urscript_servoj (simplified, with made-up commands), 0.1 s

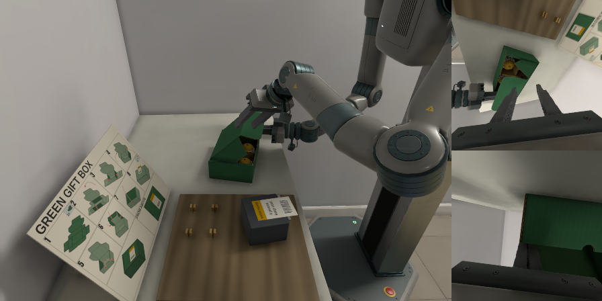R joints -10 3 -32 92 -95 -46 98, 556 -125 100, 97 -23 -7, 23 97 2, 2. L joints 46 42 -67 124 41 -63 3, 563 75 234, 43 -47 -77, 89 37 27, 52. Torso joints 927. Base. Camera 635 897 689, 0 -83 -56, -100 1 -1
right: servoj([-0.1679, 0.0491, -0.5568, 1.6080, -1.6563, -0.7965, 1.7149])
right: rq_move(251)
left: servoj([0.8037, 0.7410, -1.1742, 2.1616, 0.7202, -1.1031, 0.0447])
left: rq_move(151)
set_torso([0.927])
set_base([0.000, 0.000, 0.0000])

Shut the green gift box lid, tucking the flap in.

right: servoj([-0.1665, 0.0515, -0.5597, 1.6054, -1.6628, -0.7976, 1.7249])
right: rq_move(247)
left: servoj([1.0130, 0.5584, -1.2902, 2.0022, 1.0065, -1.3120, -0.1799])
